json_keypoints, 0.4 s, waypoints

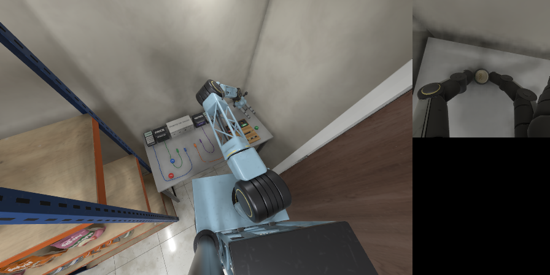R 892 -291 841, 19 -49 -85, -90 -42 4, 28, tips 0 -27 175, 30 125 157, 0 24 178, -30 125 156. Base. Camera 8 194 1826, 52 -7 -85, -14 -99 0
{"arm": {"points": [869.5, -232.2, 942.6, 913.9, -281.4, 839.8, 870.9, -301.5, 841.9], "thumb": [0.0, -27.0, 175.5], "index": [30.3, 125.2, 156.5], "middle": [0.0, 23.8, 177.6], "ring": [-30.3, 125.3, 156.4]}, "base": [0.0, 0.0, 0.000]}

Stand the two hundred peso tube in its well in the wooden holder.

{"arm": {"points": [869.6, -232.1, 942.9, 904.9, -285.6, 840.6, 880.1, -297.2, 841.7], "thumb": [0.0, -8.0, 169.1], "index": [30.3, 113.6, 165.6], "middle": [0.0, -2.8, 167.2], "ring": [-30.3, 111.9, 167.1]}, "base": [0.1, 0.0, 0.000]}
